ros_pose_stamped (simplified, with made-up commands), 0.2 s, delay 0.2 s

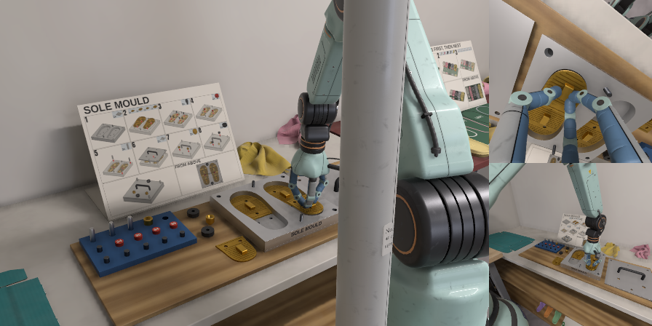R 422 -192 64, 3 -2 -100, 1 100 -2, 7, tips 0 -24 146, 5 2 145, -6 2 146. Base. Camera -297 527 657, 73 -53 -44, -58 -82 3
pose: {position: {x: 0.4220, y: -0.1920, z: 0.0636}, orientation: {x: 0.002, y: 1.000, z: -0.008, w: 0.013}}
gripper: {position: 0.0075}
thumb: {thumb_x: 0.0000, thumb_y: -0.0240, thumb_z: 0.1457}
index: {index_x: 0.0045, index_y: 0.0023, index_z: 0.1455}
middle: {middle_x: -0.0056, middle_y: 0.0023, middle_z: 0.1455}
base: {forward: 0.0000, left: 0.0000, turn_left: 0.000}

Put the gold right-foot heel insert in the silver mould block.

pose: {position: {x: 0.4221, y: -0.1921, z: 0.0596}, orientation: {x: 0.002, y: 1.000, z: -0.011, w: 0.015}}
gripper: {position: 0.0158}
thumb: {thumb_x: 0.0000, thumb_y: -0.0049, thumb_z: 0.1370}
index: {index_x: -0.0189, index_y: -0.0109, index_z: 0.1259}
middle: {middle_x: 0.0187, middle_y: -0.0106, middle_z: 0.1262}
base: {forward: -0.0001, left: -0.0002, turn_left: 0.000}
